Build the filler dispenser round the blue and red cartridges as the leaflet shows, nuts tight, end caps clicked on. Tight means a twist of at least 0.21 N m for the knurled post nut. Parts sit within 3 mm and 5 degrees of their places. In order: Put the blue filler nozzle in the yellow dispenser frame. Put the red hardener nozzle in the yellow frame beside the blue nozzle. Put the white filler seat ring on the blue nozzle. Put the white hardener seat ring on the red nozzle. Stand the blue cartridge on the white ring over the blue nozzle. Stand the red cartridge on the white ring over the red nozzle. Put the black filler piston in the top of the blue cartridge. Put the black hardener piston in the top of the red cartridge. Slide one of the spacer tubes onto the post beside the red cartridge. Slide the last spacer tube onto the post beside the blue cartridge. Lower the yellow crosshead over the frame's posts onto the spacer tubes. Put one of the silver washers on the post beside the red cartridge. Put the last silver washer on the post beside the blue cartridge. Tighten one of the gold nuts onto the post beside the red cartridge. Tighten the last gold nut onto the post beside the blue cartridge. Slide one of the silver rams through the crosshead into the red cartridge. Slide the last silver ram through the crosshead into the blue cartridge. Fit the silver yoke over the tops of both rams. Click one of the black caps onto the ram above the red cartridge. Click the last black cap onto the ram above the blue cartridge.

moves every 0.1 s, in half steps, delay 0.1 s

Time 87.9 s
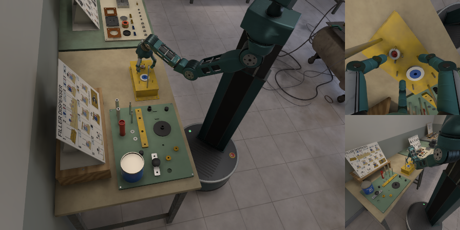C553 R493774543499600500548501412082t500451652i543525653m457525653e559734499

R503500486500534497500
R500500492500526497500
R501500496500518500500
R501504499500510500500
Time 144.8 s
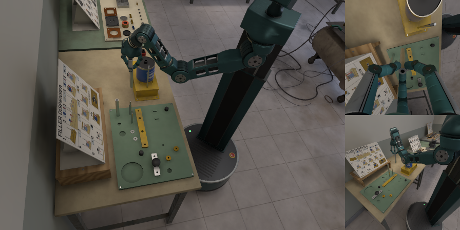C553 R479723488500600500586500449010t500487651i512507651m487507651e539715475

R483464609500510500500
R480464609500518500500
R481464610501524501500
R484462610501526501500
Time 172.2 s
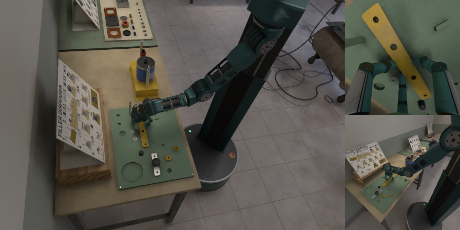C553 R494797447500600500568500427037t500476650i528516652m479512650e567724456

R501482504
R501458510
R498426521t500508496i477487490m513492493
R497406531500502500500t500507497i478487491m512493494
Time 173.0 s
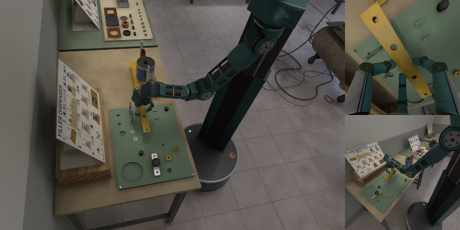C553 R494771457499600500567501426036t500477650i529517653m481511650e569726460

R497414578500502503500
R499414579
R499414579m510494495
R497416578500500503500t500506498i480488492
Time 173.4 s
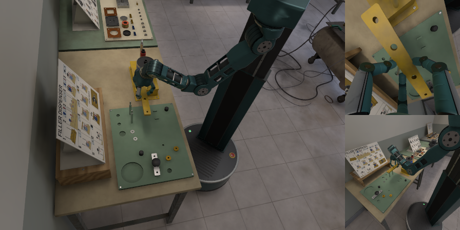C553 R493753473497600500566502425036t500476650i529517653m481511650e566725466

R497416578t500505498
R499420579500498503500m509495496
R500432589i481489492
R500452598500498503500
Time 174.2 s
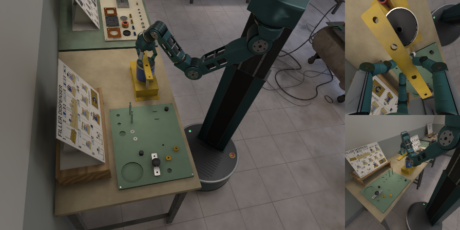C553 R493732512494600499568504426037t500476650i529517653m480511650e557717485

R498500607
R500502600500500503500
R499508576
R501514550500500503500
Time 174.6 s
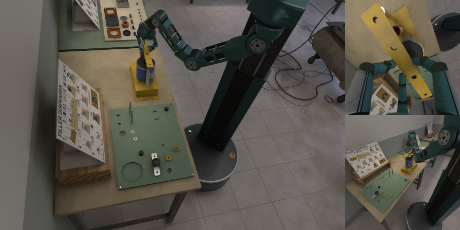C553 R492732533492600498568504427037t500476650i529517653m481511650e558714498

R500512523
R501504507501500501500
hold
hold
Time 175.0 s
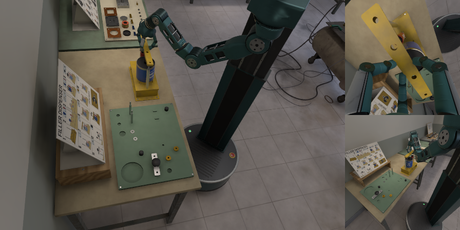C553 R492734538491600498568505427037t500476650i529517653m480511650e559713501

hold
hold
R497502497499500493500
R493506496497502489500
R493506496499502490500
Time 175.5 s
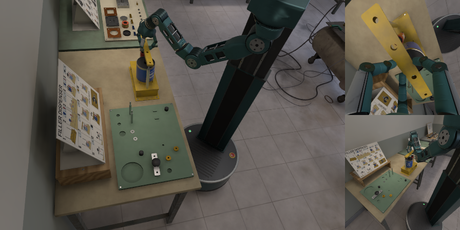C553 R492734538492600498568504427037t500476650i529517653m480511650e558713501

R497506500
R501508501
R503510500
R501508501
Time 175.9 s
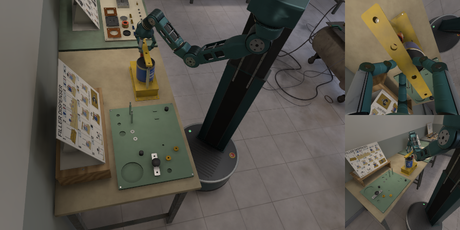C553 R491736537497600498567500426037t500476650i529517653m480511650e557711501

R500504503
R500502503
hold
hold
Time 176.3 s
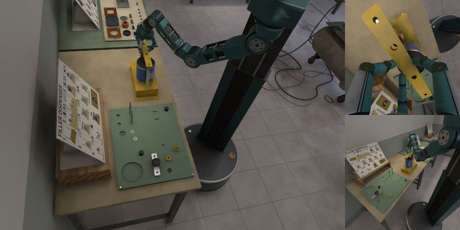C553 R491738538497600498567501426037t500476650i529517653m480511650e557712501

hold
R501504499
R503510497500498497500
R503514497
R501514499
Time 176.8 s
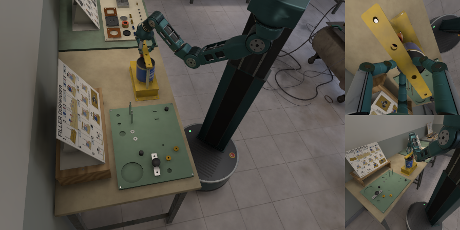C553 R491739537497600498568500426037t500476650i529517653m480511650e557712500

R503512500t500504498i481489493m508495496
R503512500
R500512500502500493500
R499512499504500487500t500505498i481489492m509495496
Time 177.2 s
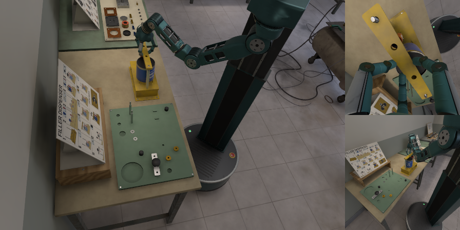C553 R491742537498600498568500427037t500476650i529517653m480511650e558713500

R497510497504500487500t500506498i480488492m510494495
R497506497502500490500
hold
R500498500501500499500
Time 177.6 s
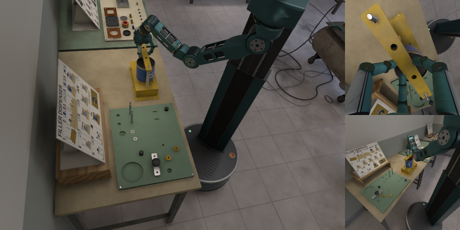C553 R491745537506600499567496426037t500476650i529517653m480511650e555711499

Rt500505498
Ri480489492m509495496
R500500500t500504498i481489492
Rt500500499i486492495m503498498
Rt500491502i497498498m493504501
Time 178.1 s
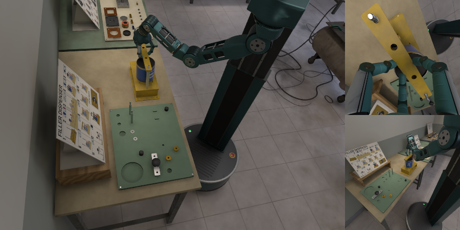C553 R491745537506600500567496426037t500476650i529517653m481511650e555711499

Rt500486503i504502500m486508503
Rt500485503i505503500m486508503
Rt500491501i505503500m489506502
Rt500497500i503502500m496502500
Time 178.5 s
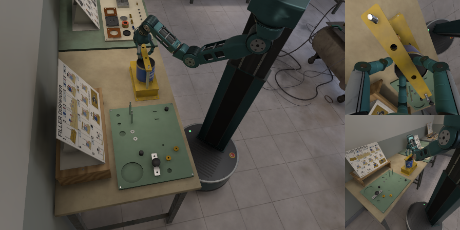C553 R491745537506600500567496426056t500463652i532518653m469518652e555710499

Ri501500500
R501496499
R501488499
R500480500
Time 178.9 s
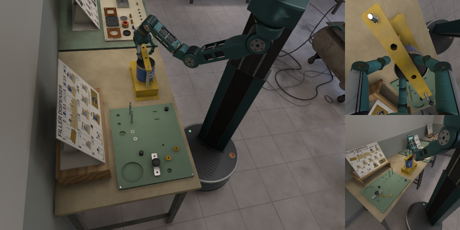C553 R491744537506600500567496426063t500460652i535520653m466520652e555710499

R500476500
R500478500
R500486500
hold
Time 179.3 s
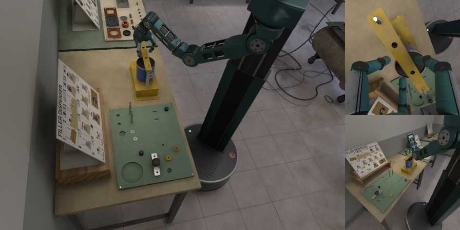C553 R491740537506600500567496426063t500460652i534520653m466520652e554709500

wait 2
Rt500498501i502501501m498501501
Rt500487503i511506503m489506503
Rt500474504i525514503m475514503
Rt500463500i532519499m471517500
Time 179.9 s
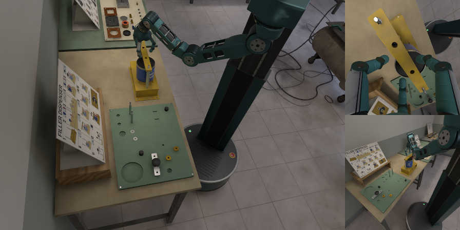C553 R491740537506600500567496426078t500452655i541524655m459523655e554709500

Ri528516497m472516497
Rt500482496
Rt500491498i507504498
Rt500495498
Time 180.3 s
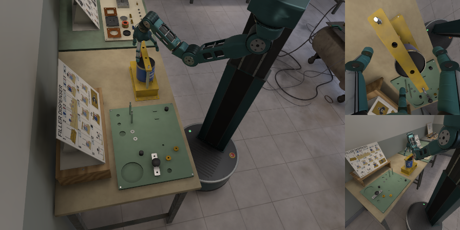C553 R491740537506600500567496426148t500418653i572542653m428541653e554709500

hold
Rt500501500
R502502490500498500500t500509500i495497500m505497500
R502506470500494500500t500514501i490494500m510494500
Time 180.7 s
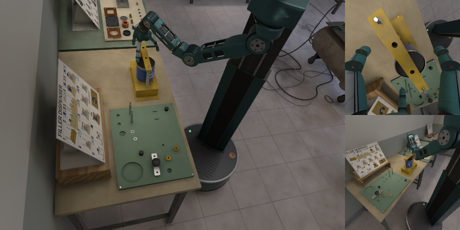C553 R491740537506600500567496426148t500416652i573542653m427542653e554709500

R505514442500490500500t500511500i491495500
R508520417500486500500t500508499i491495499m509495499
R514524400499482501500t500505499i491495499m509495499
R519524393499480501500t500504500i491495500m509495500
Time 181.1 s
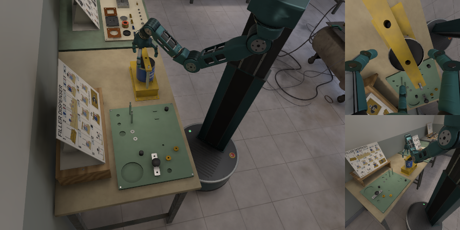C553 R492743524506600501573496432123t500430652i560535653m440535653e556714494

R523526394499480501500t500505500i490494500m510494500
R526528394499480501500t500507500i489494500m511494500
R526528394499480501500t500508500i490494500m510494500
R526530394499478501500t500508500i490494500m510494500
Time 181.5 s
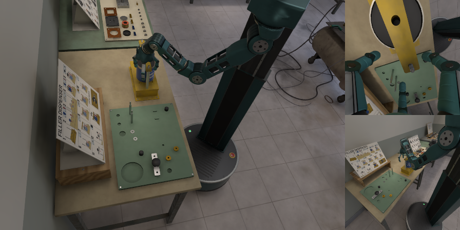C553 R497748502504600501582497443099t500438652i548528652m452528652e563723483

R526530394499476501500t500508500i490494496m510494496
R524530396499476501500t500508500i490494492m510494492
R520530394499476501500t500509500i490494488m510494488
R514532394499474501500t500511499i489494488m511494488
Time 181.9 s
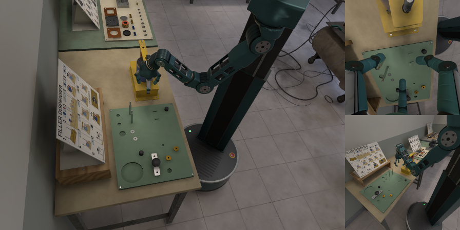C553 R502754481503600502591498458072t500448652i535520647m465520647e572729473

R509532394499474501500t500512493i490494492m510494492
R502532393497474500500t500512489i491495496m509495496
R492530394499474501500t500512486i498499498m502499498
R483530396499476501500t500511490i497498499m503498499
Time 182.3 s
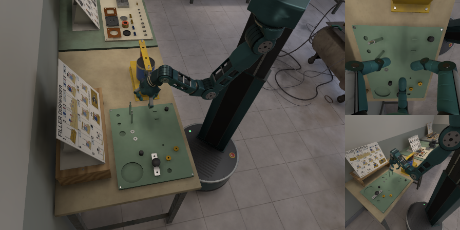C553 R503761459502600502597498475043t500463644i523513637m477513637e577732466

R476540406497480503500t500508495
R472558419497484503500t500506499
R470574432499486501500t500495503i498499499m502499499
R466582439499488501500t500496501i495497498m505497498
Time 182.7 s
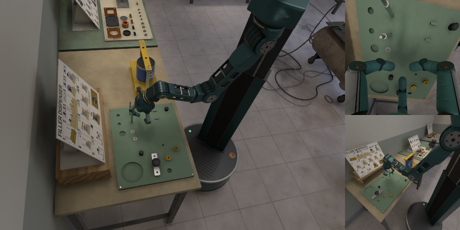C553 R498771440501600501599499489034t500474637i521512636m479512636e576730459

R464584446499490501500t500503499i500500501m500500501
R464584448497492503500i501501501m499501501
R472574463
R485558481497498503500
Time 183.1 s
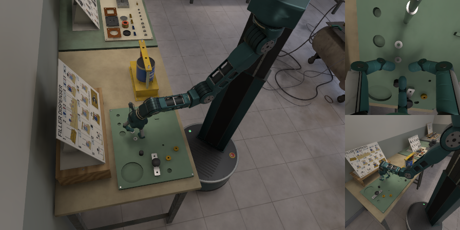C553 R491788429501600501600499496031t500475637i520512636m480512636e570725454

R493536496
R499518501
hold
hold
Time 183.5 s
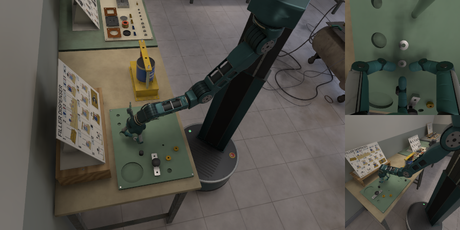C553 R490794427500600500600500496032t500475636i521512636m479512636e567723452

hold
R497510500
R497520500
R499526501
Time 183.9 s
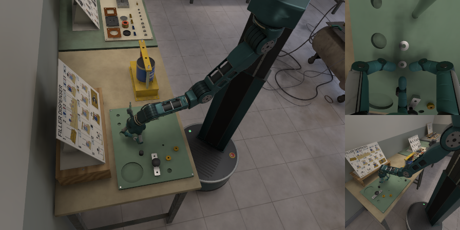C553 R489796427500600500600500496032t500475636i521512636m479512636e567723452

R500526500
R500522500
R500514500
hold
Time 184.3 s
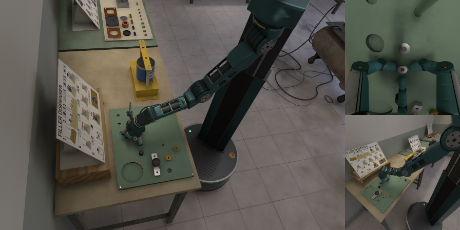C553 R489801427500600500600500496032t500475636i521512636m479512636e564721451

hold
Rt500502500i498499500m502499500
Rt500504500i496498500m504498500
Rt500504500
Rt500504500i496498500m504498500
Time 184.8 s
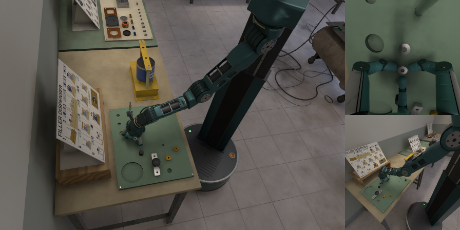C553 R489801428500600500600500496026t500478636i519511636m482511636e564721451

Rt500503500i496498500m504498500
Rt500503500i496498500m504498500
R500502500t500503500i496498500m504498500
Rt500504500i496498500m504498500
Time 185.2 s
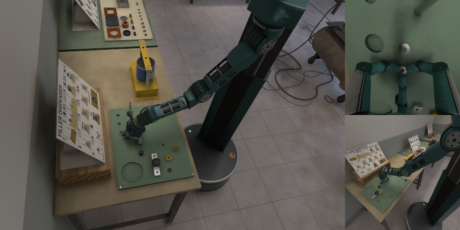C553 R489801428500600500600500496017t500482636i514508636m486508636e564721451

Rt500499500i500500501m500500501
Rt500501499i497499498m503498498
R500500500t500502497i496498496m504498496
R500482503t500503498i496498497m504498497
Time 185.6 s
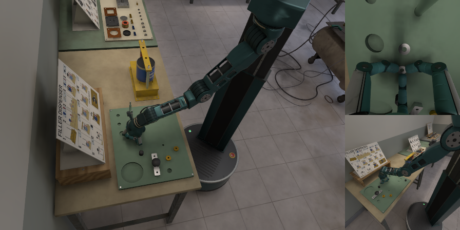C553 R489801428500600500600500496016t500482636i514508636m487508636e564721451

R498456507
R500428525500504500500
R501414544501508499500
R500406558501512499500
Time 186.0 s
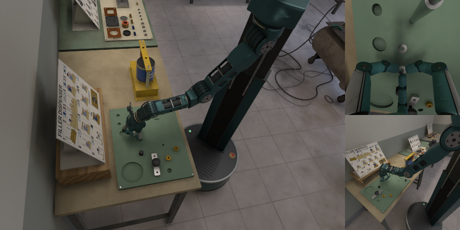C553 R489791431500600500600500494016t500482636i514508636m487508636e567724453

R498404564500512500500
R499408568500512500500
R497414575501514499500
R499424585500518497500
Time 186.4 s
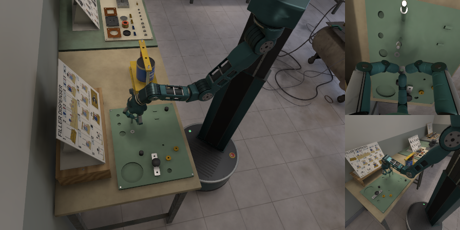C553 R489772444499600500599501486016t500482636i514508636m487508636e570727459

R498434596500520497500
R497438600501520499500
R497440600501520499500
R498440599501520499500
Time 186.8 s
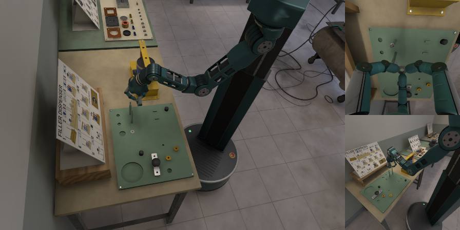C553 R489758463500600500596500472016t500482636i514508636m487508636e567726465

R500440600501520499500
R498440599500520500500
R498442602500520500500
R497446603501520499500
